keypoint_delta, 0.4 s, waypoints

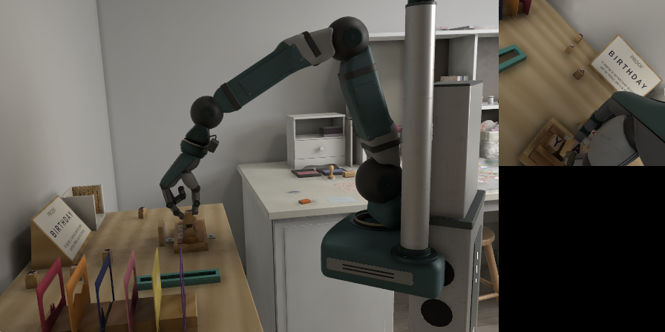R -160 299 1006, 23 97 5, -97 23 -11, 8, tips 15 29 124, 16 61 125, 7 44 64. Base. Camera 1204, -1 19 98, 100 4 0

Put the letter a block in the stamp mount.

R504517500486505499502500501t500505499i501495499m500500500 B500500500
